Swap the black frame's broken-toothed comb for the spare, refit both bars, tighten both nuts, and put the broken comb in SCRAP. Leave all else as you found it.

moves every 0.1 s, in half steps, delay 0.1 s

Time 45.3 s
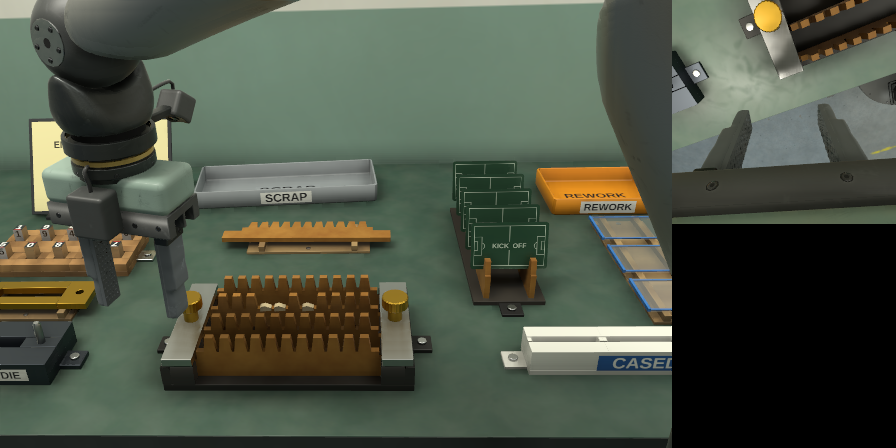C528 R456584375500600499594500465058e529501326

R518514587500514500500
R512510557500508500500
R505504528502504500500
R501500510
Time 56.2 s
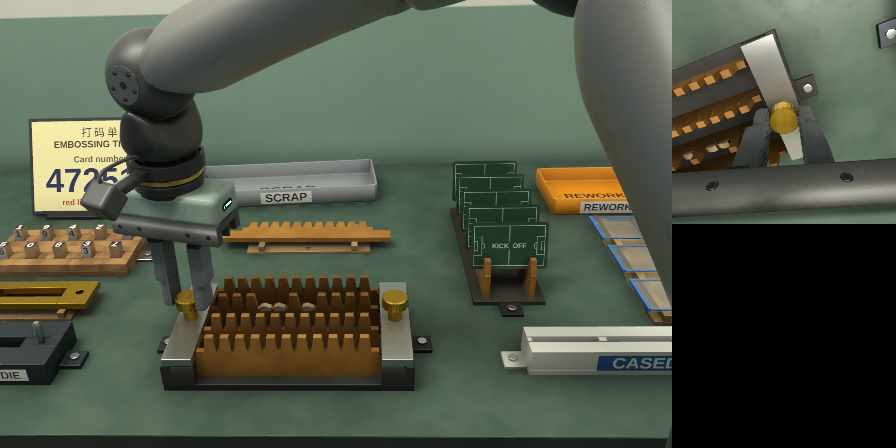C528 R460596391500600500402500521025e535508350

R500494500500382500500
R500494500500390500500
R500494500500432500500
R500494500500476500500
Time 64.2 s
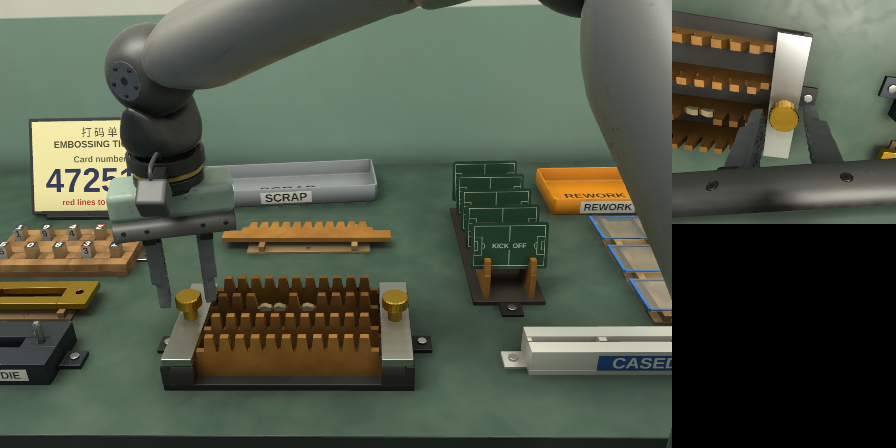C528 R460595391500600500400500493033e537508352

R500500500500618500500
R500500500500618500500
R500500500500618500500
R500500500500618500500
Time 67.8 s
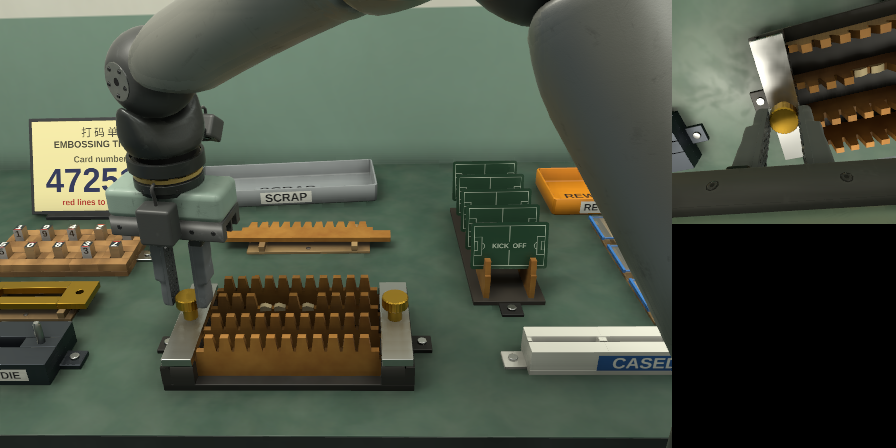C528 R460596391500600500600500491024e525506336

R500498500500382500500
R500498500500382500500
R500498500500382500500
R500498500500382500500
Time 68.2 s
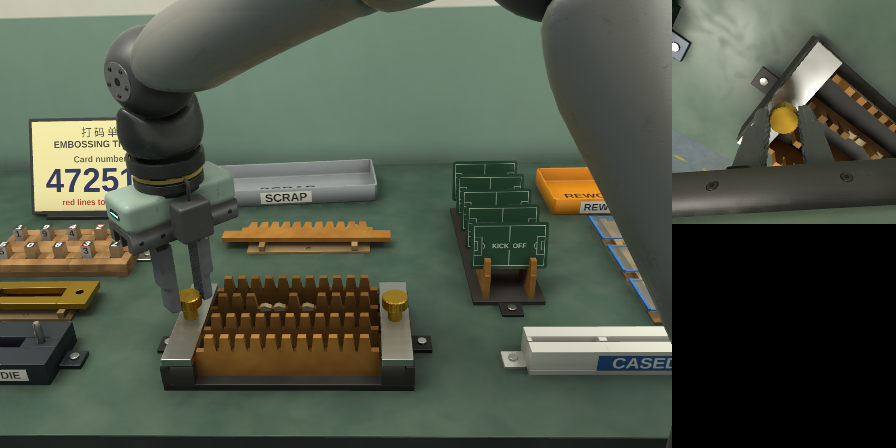C528 R460596391500600500569500572024e527506339

R500498500500382500500
R500498500500382500500
R500498500500382500500
R500496500500382500500
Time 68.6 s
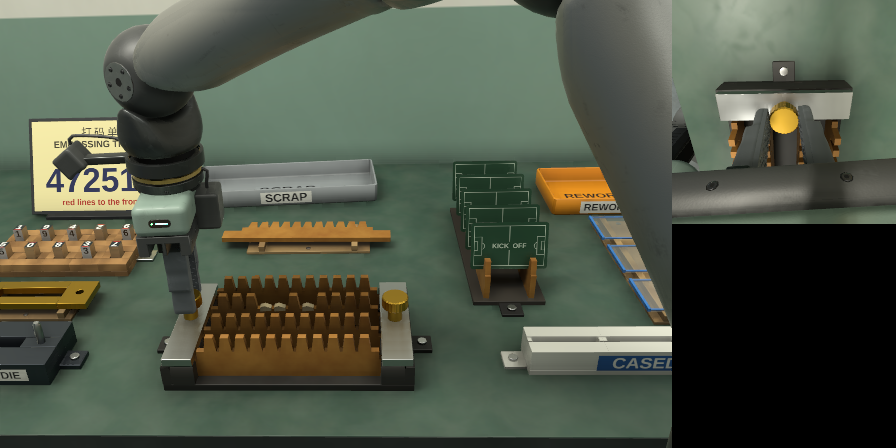C528 R460596391500600500487500599024e530506344

R500496500500382500500
R500496500500382500500
R500496500500382500500
R500496500500382500500
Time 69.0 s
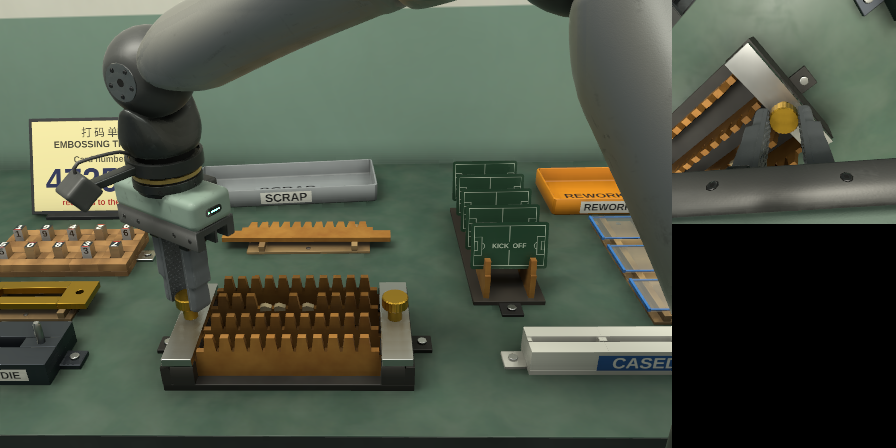C528 R460596391500600500414500552024e534507348

R500496500500382500500
R500496500500382500500e512504517
R500496500500382500500
R500496500500390500500
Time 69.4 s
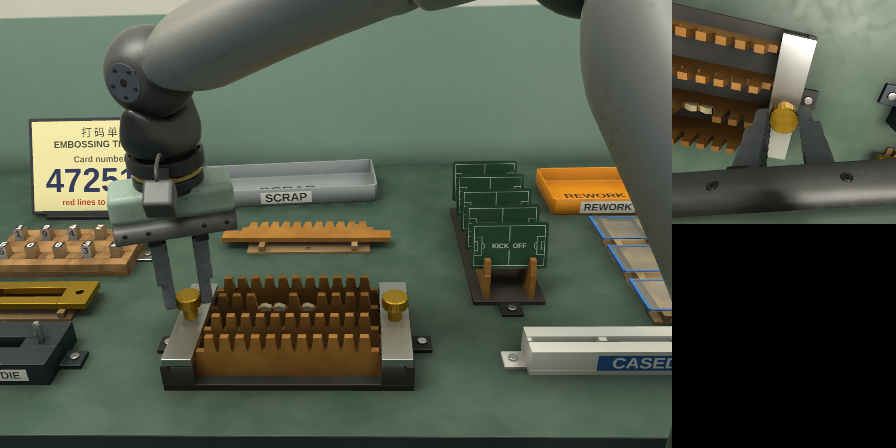C528 R460595391500600500406500465024e537509353

R500496500500432500500
R500496500500476500500
hold
hold
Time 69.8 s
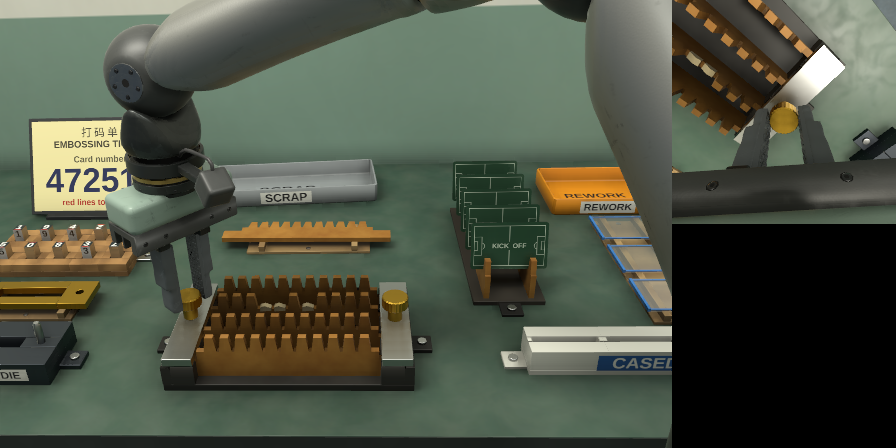C528 R460595391500600500429500430024e539510356

R500496500500500500510
R500496500500500500509
R500498500500508500500
R500502500500550500500
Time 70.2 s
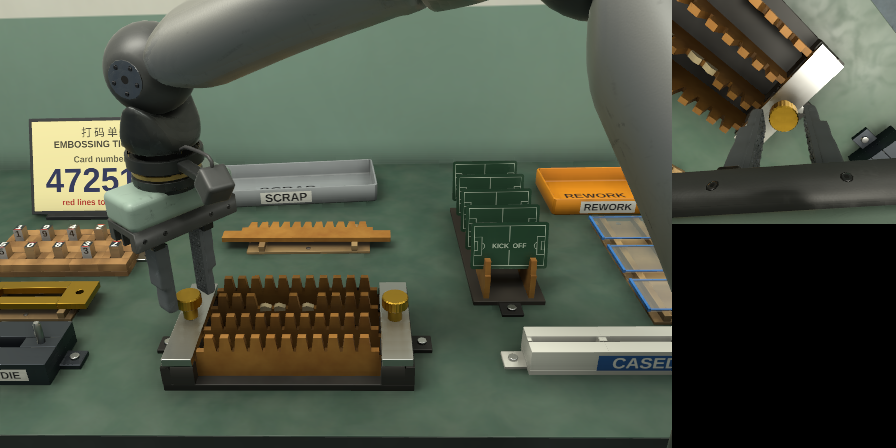C528 R460595391500600500428500430033e539510356

R500502500500592500500
R500500498500610500500
R500500500500614500500
R500500500500614500500
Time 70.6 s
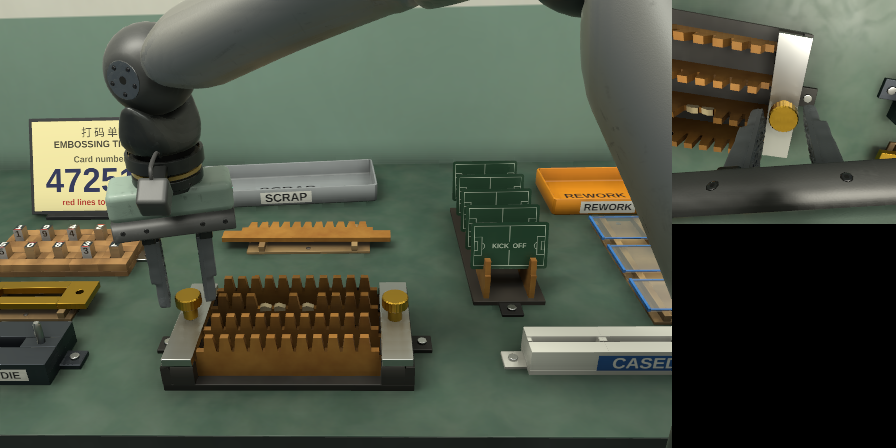C528 R460595391500600500400500491033e537508352

R500500500500614500500
R502500500500616500500
R500502500500616500500
R500502500500614500500
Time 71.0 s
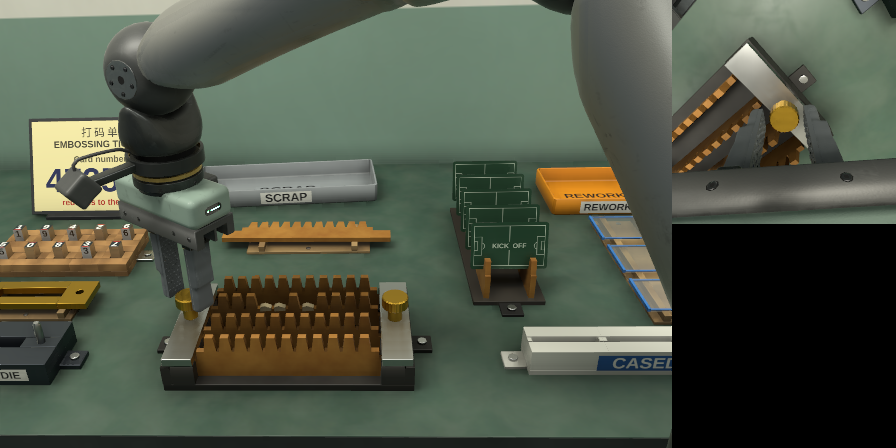C528 R460595391500600500429500571033e534507348

R500500500500614500500
R500500500500614500500
R500500500500614500500
R500500500500614500500
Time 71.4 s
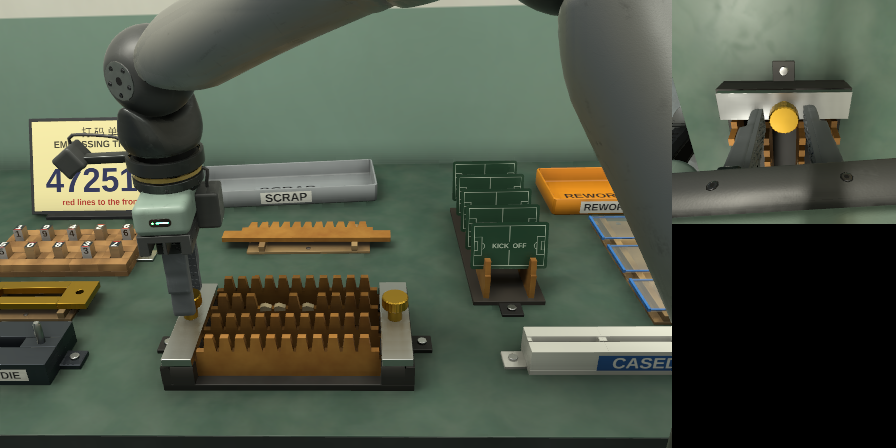C528 R460595391500600500508500600033e531506344

R500500500500614500500
R500500500500616500500
R500500500500614500500e483500478
R500500500500614500500
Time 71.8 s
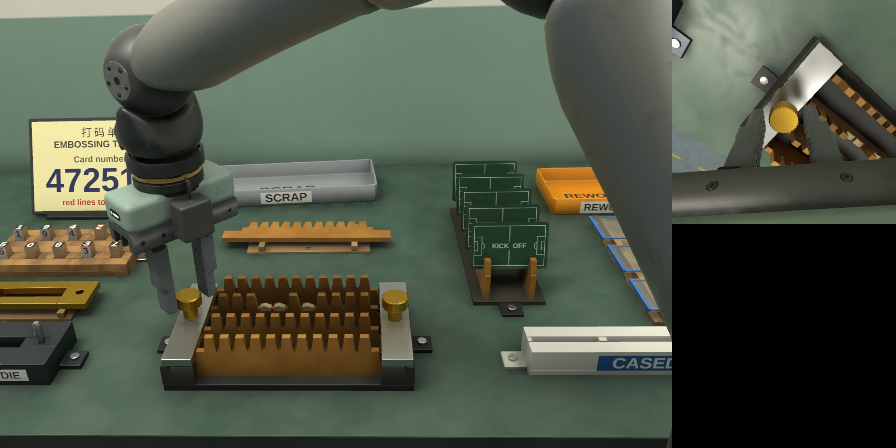C528 R460595391500600500582500557033e528506340

R500500500500614500500
R500500500500614500500
R500502498500614500500
R500502500500614500500
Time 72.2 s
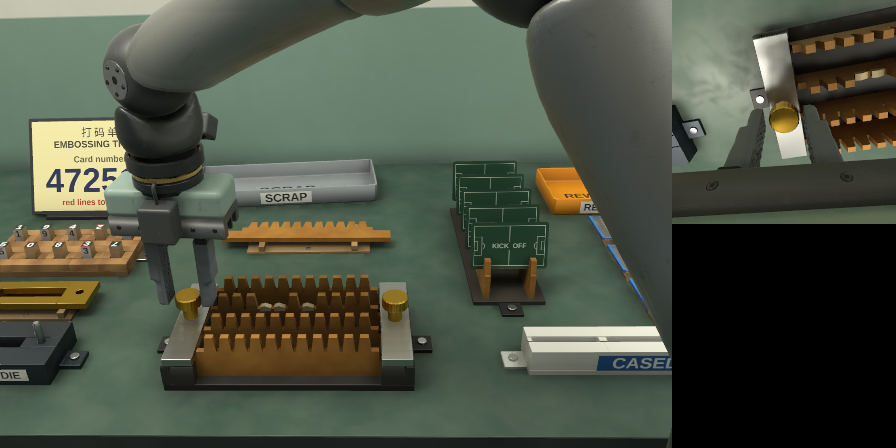C528 R460595391500600500597500475033e525506336

R500500502500614500500
R500500500500616500500
R500500500500608500500
R500500500500566500500
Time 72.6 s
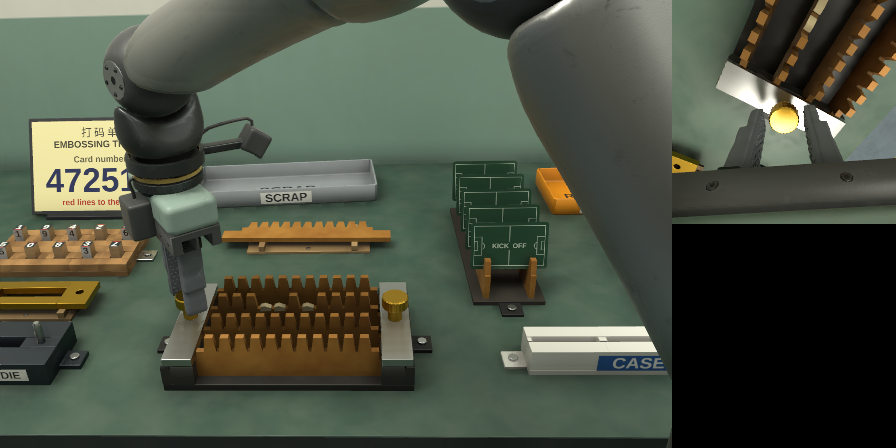C528 R460596391500600500543500410033e522507332

R500500500500522500500
hold
hold
R500500500500500500467
hold
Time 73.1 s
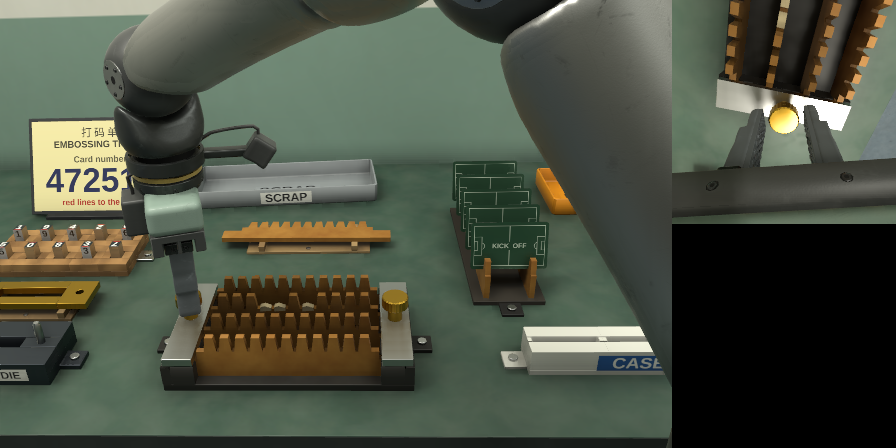C528 R460595391500600500525500403033e520507331

hold
hold
R500500500500474500500
R500500500500428500500
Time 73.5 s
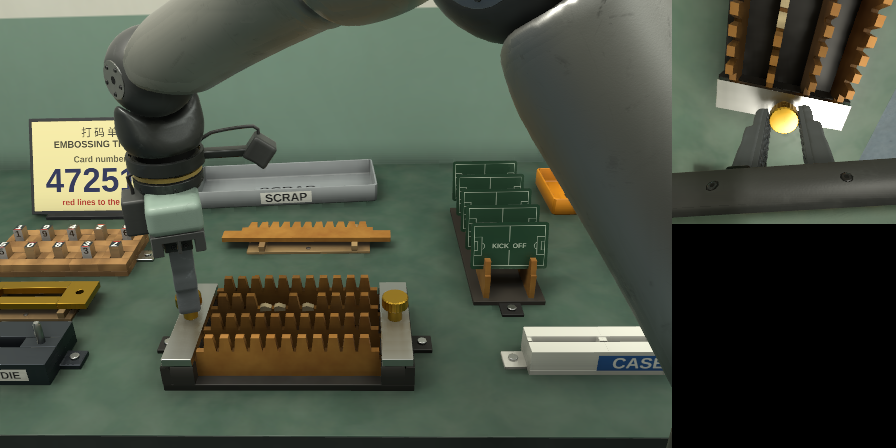C528 R460595391500600500525500403024e520507331

R500500500500396500500
R500500500500386500500
R500500500500386500500
R500498500500386500500e511498511
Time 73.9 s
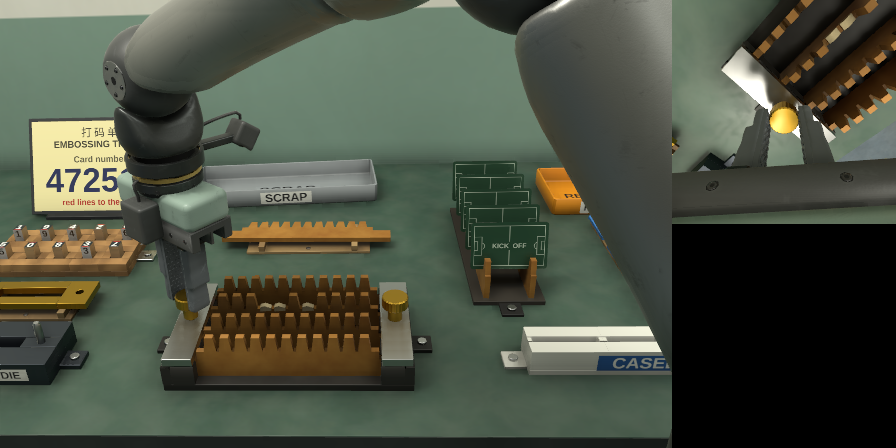C528 R460595391500600500581500441024e523506334

R500498500500384500500
R500498500500384500500
R500498500500386500500
R500498500500386500500
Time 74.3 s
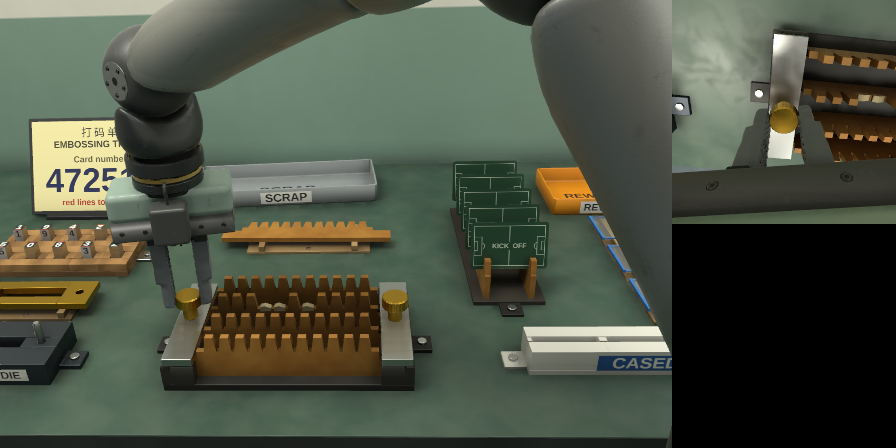C528 R460595391500600500597500524024e526506337

R500498500500386500500
R500498500500386500500
R500498500500384500500
R500498500500384500500
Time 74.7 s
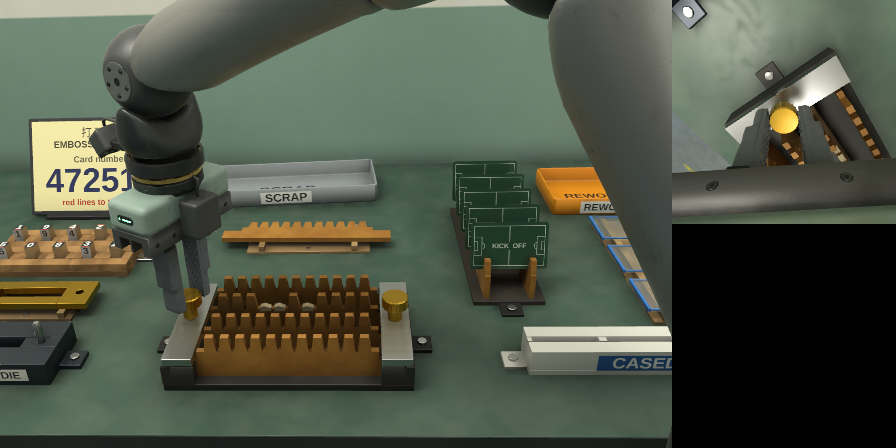C528 R460595391500600500545500589024e529506341

R500498500500386500500
R500496500500386500500
R500496500500384500500
R500496500500386500500e510502513
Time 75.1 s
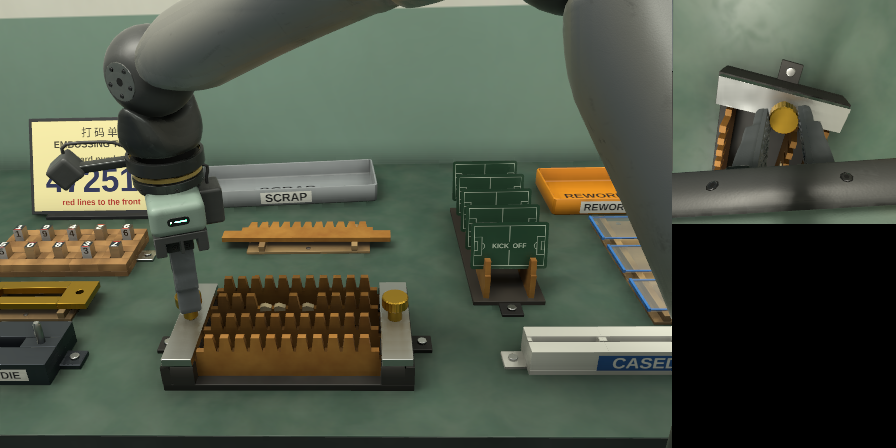C528 R460595391500600500460500592024e532507346

R500496500500386500500
R500496500500384500500
R500496500500384500500
R500496500500386500500
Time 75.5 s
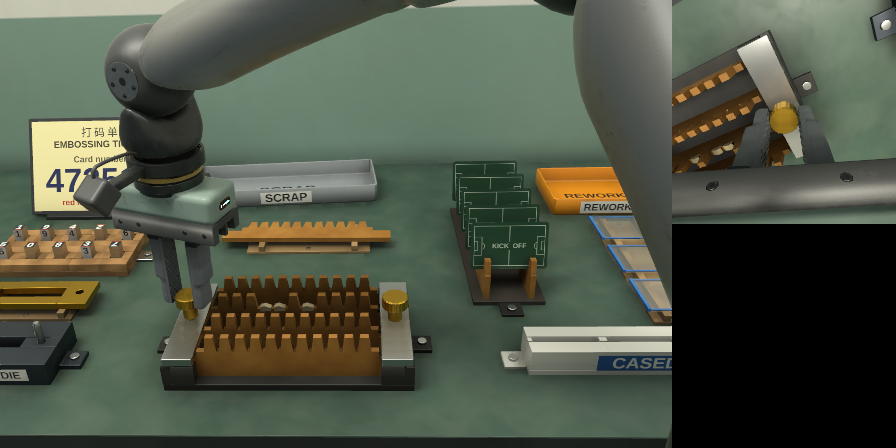C528 R460595391500600500404500528024e535507349

R500496500500386500500
R500498500500386500500
R500500500500412500500
R500500500500458500500
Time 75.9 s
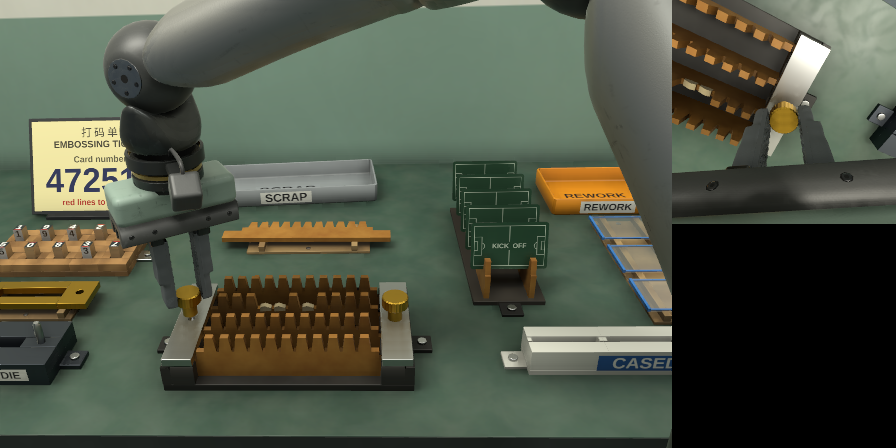C528 R460595391500600500417500445024e538509355

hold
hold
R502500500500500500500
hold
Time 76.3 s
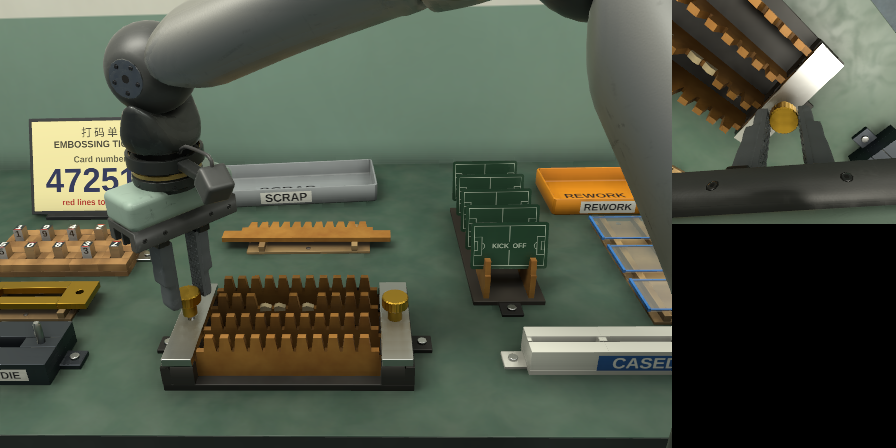C528 R460595391500600500428500430024e539510356

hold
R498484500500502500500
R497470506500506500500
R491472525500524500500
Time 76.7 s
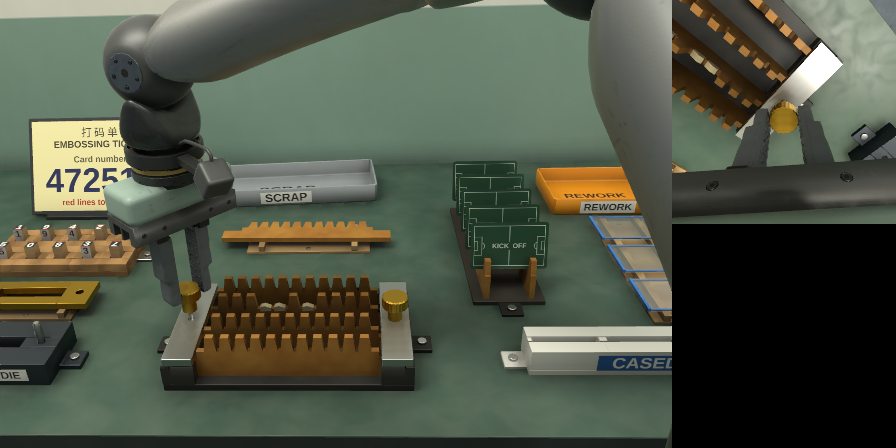C528 R460592391500600500428500431025e539509356

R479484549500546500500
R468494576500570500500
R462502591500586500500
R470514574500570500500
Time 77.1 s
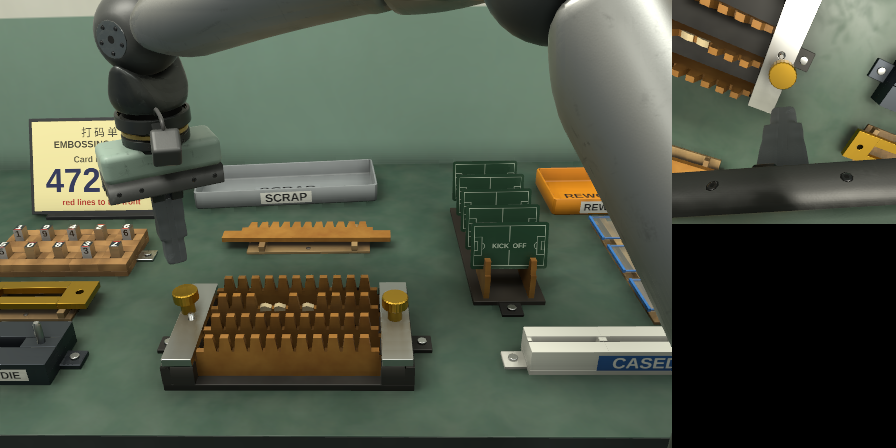C528 R454589404500600500406500466000e534514359

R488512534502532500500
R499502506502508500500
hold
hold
